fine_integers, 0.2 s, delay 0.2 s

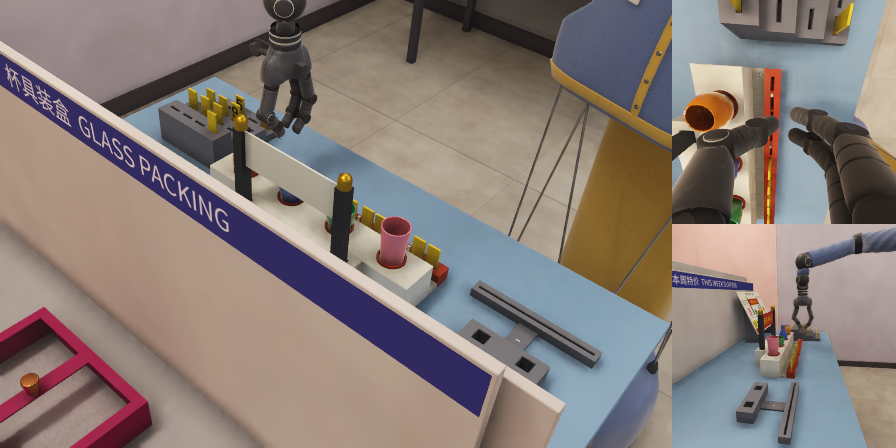R 687 -369 136, -2 0 -100, -97 -25 2, 12, tips 0 -18 176, 15 17 178, -15 17 178. Base. Camera 1329 680 942, -45 -61 -65, -83 56 6
68726,-36919,13641,24762,-19090,-257,1212,0,-1795,17639,1517,1666,17837,-1517,1668,17837,0,0,0

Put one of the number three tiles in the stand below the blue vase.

71678,-45931,14270,24826,-18968,-141,1253,0,-1886,17644,1517,1679,17832,-1517,1680,17833,-2,-3,0
